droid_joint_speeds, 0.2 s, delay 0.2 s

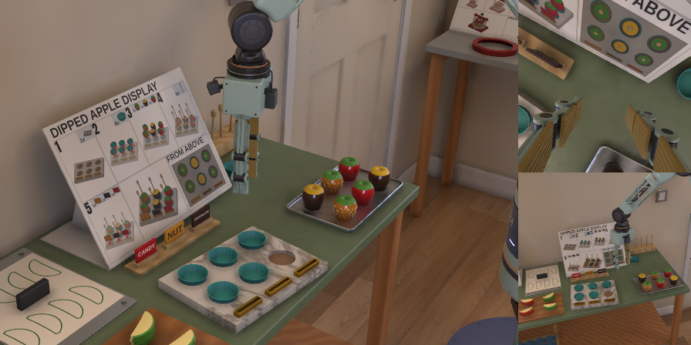R joints -12 37 101 1 42 20, 790 161 81, 0 2 -100, -16 -99 -2, 73. Torso joints 39. Base. Camera 687 1727 918, 4 -88 -47, -100 -6 3

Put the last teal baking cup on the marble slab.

[0.30, 0.02, -0.04, -0.01, 0.01, -0.95, 0.58, 0.000, 0.000, 0.000, 0.00]
